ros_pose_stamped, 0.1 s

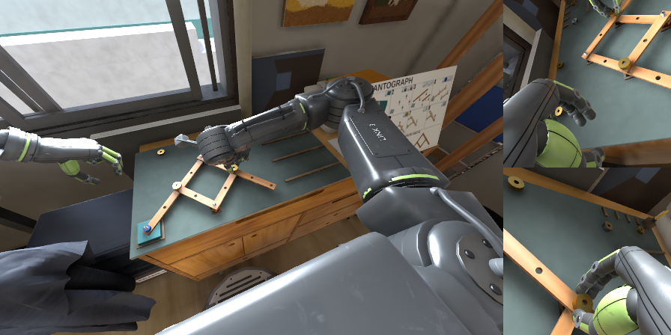R 452 -100 61, 0 0 -100, 80 -60 0, 17, tips 14 30 124, 23 60 125, 6 63 125, -10 43 56, -22 42 51. L 488 244 133, 0 0 -100, -34 94 0, 36, tips 14 -22 124, 23 -73 126, 6 -72 125, -10 -40 66, -21 -39 60. Base. Head -21 51. Camera 94 -26 503, 58 -23 -78, -36 -93 0
right_pose: {position: {x: 0.4518, y: -0.0995, z: 0.0613}, orientation: {x: -0.895, y: -0.446, z: -0.003, w: 0.001}}
right_gripper: {position: 0.0172}
right_thumb: {thumb_x: 0.0144, thumb_y: 0.0295, thumb_z: 0.1239}
right_index: {index_x: 0.0234, index_y: 0.0604, index_z: 0.1255}
right_middle: {middle_x: 0.0059, middle_y: 0.0631, middle_z: 0.1252}
right_ring: {ring_x: -0.0101, ring_y: 0.0426, ring_z: 0.0562}
right_little: {little_x: -0.0220, little_y: 0.0418, little_z: 0.0511}
left_pose: {position: {x: 0.4880, y: 0.2442, z: 0.1332}, orientation: {x: -0.174, y: 0.985, z: -0.002, w: 0.000}}
left_gripper: {position: 0.0357}
left_thumb: {thumb_x: 0.0144, thumb_y: -0.0219, thumb_z: 0.1241}
left_index: {index_x: 0.0234, index_y: -0.0727, index_z: 0.1256}
left_middle: {middle_x: 0.0060, middle_y: -0.0724, middle_z: 0.1251}
left_ring: {ring_x: -0.0099, ring_y: -0.0399, ring_z: 0.0663}
left_little: {little_x: -0.0209, little_y: -0.0388, little_z: 0.0600}
base: {forward: 0.0000, left: 0.0000, turn_left: 0.000}
head: {pan: -0.372, tilt: 0.890}

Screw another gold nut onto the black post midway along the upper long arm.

right_pose: {position: {x: 0.4524, y: -0.0995, z: 0.0614}, orientation: {x: -0.945, y: -0.326, z: -0.002, w: 0.000}}
right_gripper: {position: 0.0024}
right_thumb: {thumb_x: 0.0174, thumb_y: 0.0494, thumb_z: 0.1171}
right_index: {index_x: 0.0223, index_y: 0.0496, index_z: 0.1225}
right_middle: {middle_x: 0.0060, middle_y: 0.0540, middle_z: 0.1219}
right_ring: {ring_x: -0.0102, ring_y: 0.0428, ring_z: 0.0561}
right_little: {little_x: -0.0214, little_y: 0.0414, little_z: 0.0510}
left_pose: {position: {x: 0.4881, y: 0.2442, z: 0.1327}, orientation: {x: -0.174, y: 0.985, z: -0.002, w: 0.001}}
left_thumb: {thumb_x: 0.0146, thumb_y: -0.0218, thumb_z: 0.1241}
left_index: {index_x: 0.0233, index_y: -0.0727, index_z: 0.1255}
left_middle: {middle_x: 0.0060, middle_y: -0.0724, middle_z: 0.1250}
left_ring: {ring_x: -0.0099, ring_y: -0.0400, ring_z: 0.0663}
left_little: {little_x: -0.0206, little_y: -0.0388, little_z: 0.0601}
base: {forward: 0.0000, left: 0.0001, turn_left: 0.000}
head: {pan: -0.370, tilt: 0.891}
